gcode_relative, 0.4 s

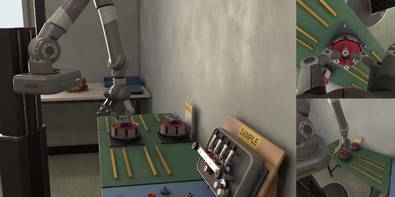R 355 163 123, 0 0 -100, -92 39 0, 23, tips 0 -25 158, 30 124 157, 0 22 160, -30 123 159. Base. Camera 1012 -1365 594, -31 93 -22, 95 32 -1

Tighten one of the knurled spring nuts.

G91 G1 X-0.2 Y0.1 Z24.3 A0.0 B0.0 C0.0 S23.3
